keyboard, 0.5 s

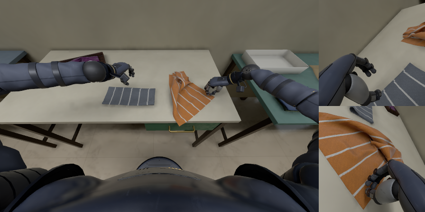R 322 528 433, 0 100 0, -90 0 44, 2, tips 15 39 124, 23 55 125, 6 56 125, -10 40 66, -21 39 59. L -165 409 438, 8 97 24, -31 25 -92, 40, tips 15 -20 124, 24 -74 126, 6 -74 125, -10 -40 66, -21 -39 60. Base. Head 0 57. Camera 1402, 0 84 54, 100 0 0

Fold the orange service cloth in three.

R> f10 z2 thumb 0 -5 3 index 1 5 1 middle 1 1 2 ring -1 0 0
